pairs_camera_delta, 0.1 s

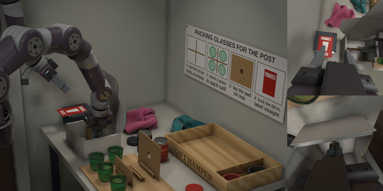R -180 156 1764, -15 79 59, -88 17 -45, 6. L -316 -37 1843, 60 61 52, 41 33 -85, 57. Base. Camera 838, 1 -93 -36

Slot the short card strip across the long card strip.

R: position x=+0 y=+0 z=+0 rotation rx=+0.4 ry=+0.0 rz=+0.0 grip=+10 | L: position x=+0 y=+0 z=+0 | base forward=+0 left=+0 turn_left=+0.0
